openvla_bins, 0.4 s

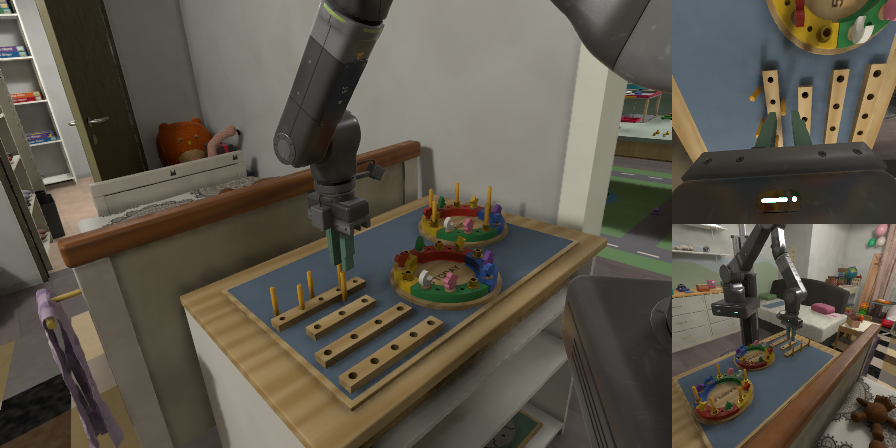R 11 65 730, 9 92 39, 65 25 -72, 21. Base. Camera 439, -9 -92 -39

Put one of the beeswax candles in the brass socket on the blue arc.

130 146 136 128 126 127 48 128 128 128
